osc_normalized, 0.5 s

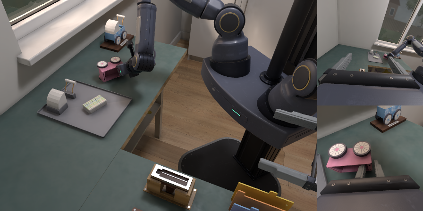R 418 -427 35, 12 -78 -61, -99 -15 0, 24. L 386 329 359, 57 -82 -7, -81 -57 15, 110. Camera 721 499 724, -34 -64 -69, -89 45 3

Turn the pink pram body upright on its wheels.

[-0.001, 0.001, 0.027, 0.000, 0.000, 0.000, 1.00, 0.000, 0.000, 0.000, 0.000, 0.000, 0.000, -1.00]
